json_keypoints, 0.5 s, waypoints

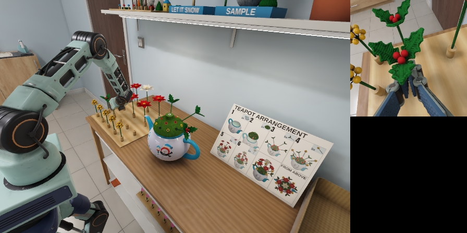R 434 532 82, -6 77 -64, 100 8 0, 2. Base. Camera 136 -513 666, 54 65 -53, 78 -62 4
{"arm": {"points": [442.1, 439.5, 158.2, 423.1, 530.6, 81.6, 445.5, 532.5, 81.6]}, "base": [0.0, 0.0, 0.000]}

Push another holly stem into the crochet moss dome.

{"arm": {"points": [441.9, 439.0, 233.0, 424.2, 530.1, 156.4, 444.1, 531.8, 156.4]}, "base": [0.0, -0.3, 0.000]}
